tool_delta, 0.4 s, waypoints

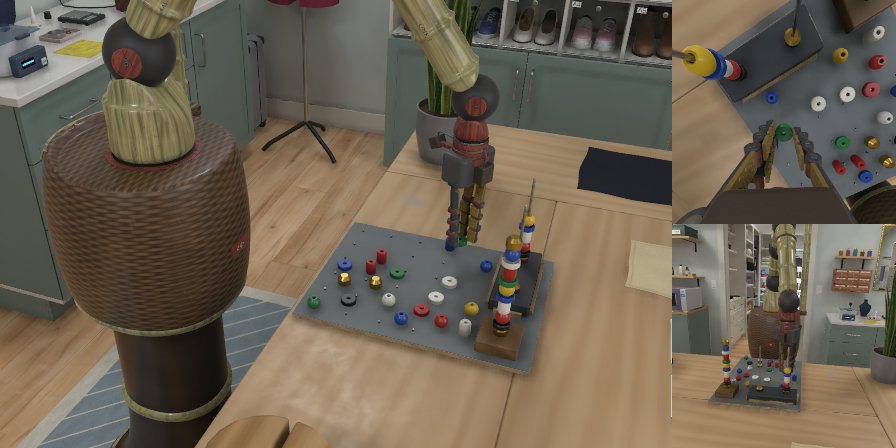R 238 752 1162, 0 100 0, -76 0 -65, 27. Base. Camera 833, 0 53 85, 100 0 0

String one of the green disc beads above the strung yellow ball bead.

R548465363500500460491 B500500500
